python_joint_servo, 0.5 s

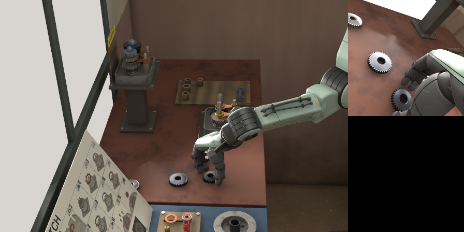R joints -58 14 85 -37 -96 83, 450 362 20, 0 0 -100, 87 -50 -1, 55, tips 19 19 149, 31 93 150, 8 93 150, -13 49 80. Torso joints 757. Base. Camera -75 1550 1079, 39 -74 -55, -90 -44 -5
arm.servo_j([-1.009, 0.246, 1.476, -0.643, -1.667, 1.449])
arm.gripper.move(0.055)
arm.move_thumb(0.019, 0.019, 0.149)
arm.move_index(0.031, 0.093, 0.150)
arm.move_middle(0.008, 0.093, 0.150)
arm.move_ring(-0.013, 0.049, 0.080)
torso.move(0.757)
base.move(0.000, 0.000, 0.000)

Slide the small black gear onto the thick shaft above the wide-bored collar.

arm.servo_j([-1.010, 0.243, 1.474, -0.643, -1.661, 1.453])
arm.gripper.move(0.045)
arm.move_thumb(0.019, 0.024, 0.149)
arm.move_index(0.031, 0.088, 0.150)
arm.move_middle(0.008, 0.088, 0.150)
